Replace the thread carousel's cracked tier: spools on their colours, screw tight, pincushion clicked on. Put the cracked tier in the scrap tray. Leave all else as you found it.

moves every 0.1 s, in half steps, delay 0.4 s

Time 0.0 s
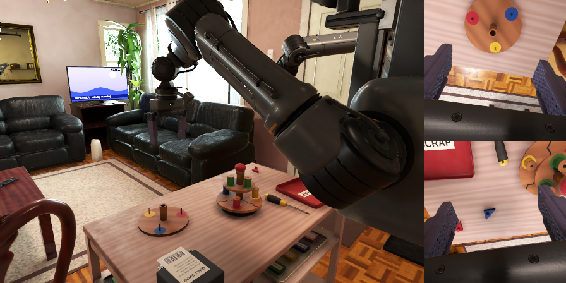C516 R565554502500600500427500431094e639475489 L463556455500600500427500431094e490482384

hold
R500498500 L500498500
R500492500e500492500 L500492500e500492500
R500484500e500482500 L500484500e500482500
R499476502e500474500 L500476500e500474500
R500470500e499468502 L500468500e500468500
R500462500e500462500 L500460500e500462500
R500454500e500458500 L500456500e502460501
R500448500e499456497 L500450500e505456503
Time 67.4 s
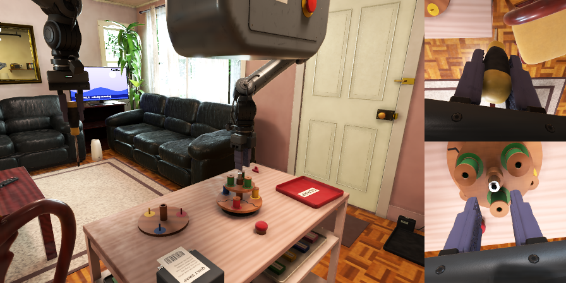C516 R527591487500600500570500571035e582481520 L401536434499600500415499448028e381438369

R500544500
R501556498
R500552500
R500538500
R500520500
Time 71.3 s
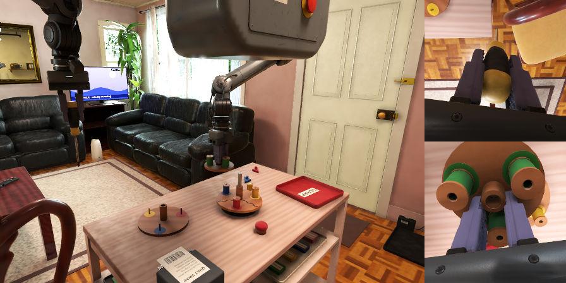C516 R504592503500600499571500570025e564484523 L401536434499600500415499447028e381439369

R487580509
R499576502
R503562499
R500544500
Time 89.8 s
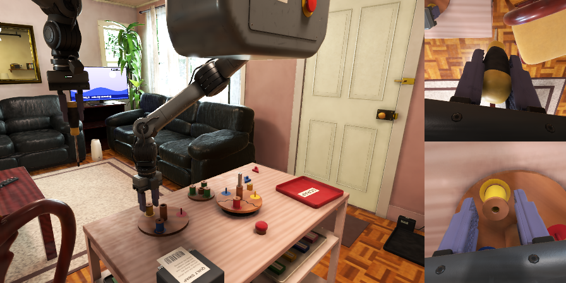C516 R440624472500600500569500572043e497509480 L401536434499600500415499447027e381438369

R553458501500504500500
R576466498500506500500
R597480501501508498500
R607492502501508498500
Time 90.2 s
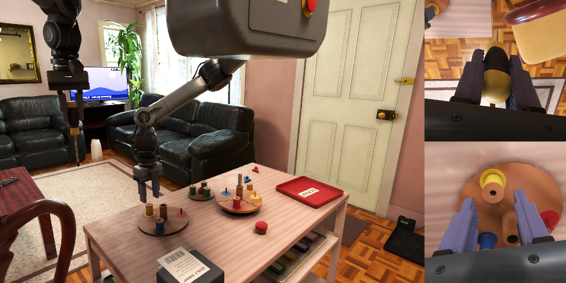C516 R442615472500600500569500572043e500505488 L401536434499600500415500447027e381438369

R613500500498508499500
R615502499498508499500e589496542
R613500500500508500500
R611500499500508500500
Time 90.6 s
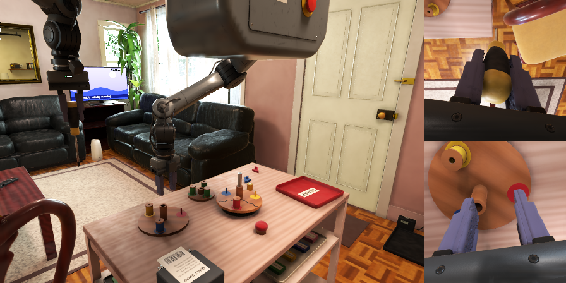C516 R459608472500600501573500568043e514504502 L401536434499600500415500448027e381438369

R613502500500508500500
R610502501500508500500
R608500500500508500500
R602500500500508500500
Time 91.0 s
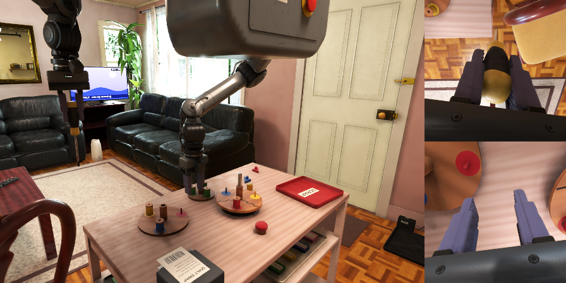C516 R485608472500600501577500564043e534503512 L401536434499600500415500447027e381438369

R582500499498506499500
R559500501498504499500
R532500502
R515502501
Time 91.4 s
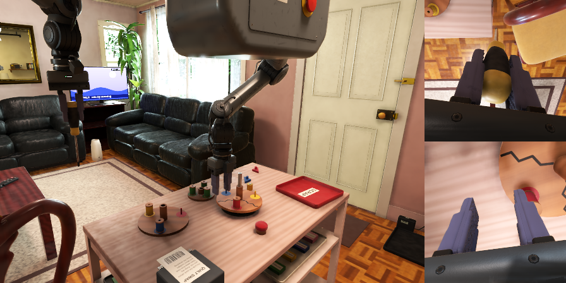C516 R509608472500600501581500559043e556501516 L401536434499600500415500447027e381438369

hold
hold
hold
R498510499
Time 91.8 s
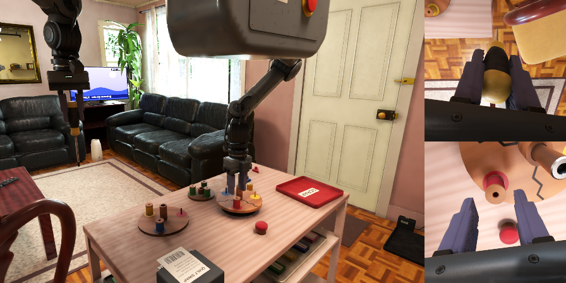C516 R521608472500600500582500557043e568497516 L401536434499600500415500447027e381438369

R498522499502502501500
R500536500e486514496
R500544500
R497534501
R500520500500500500476
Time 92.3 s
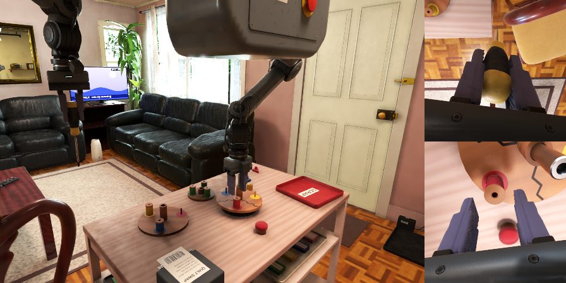C516 R521609473500600500582500557043e568498516 L401536434499600500415499447027e381438369

R500508500
hold
hold
hold
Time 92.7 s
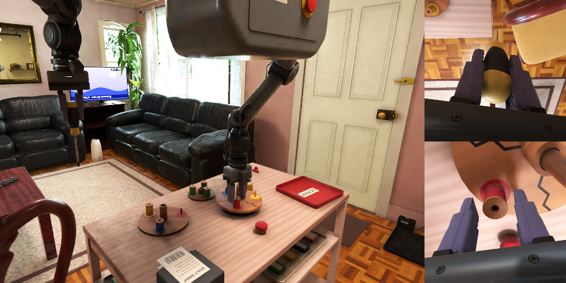C516 R521617472500600501583500556043e566501515 L401536434499600500415499447027e381438369

hold
R500498500500500500490
R500488500500500500490
R500474500
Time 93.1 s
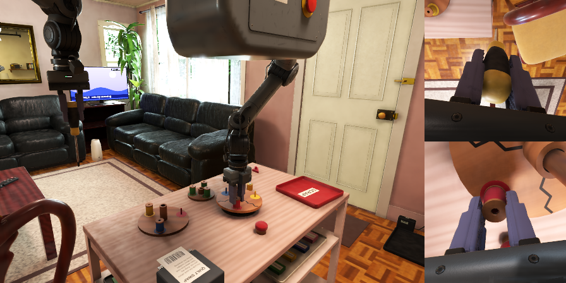C516 R521618472500600501583500556026e565502514 L401536434499600500415499447027e381438369

R499458502
R497450501
R489462499
R474482499
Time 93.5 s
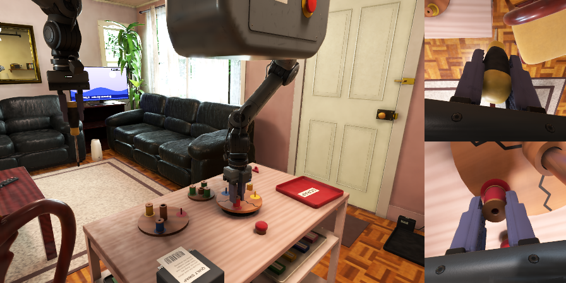C516 R521617472500600501583500556026e566501515 L401536434499600500415499447027e381439369

R447500499498498499500
R423510499500496500500
R401514500500494500500
R393516498500494500500
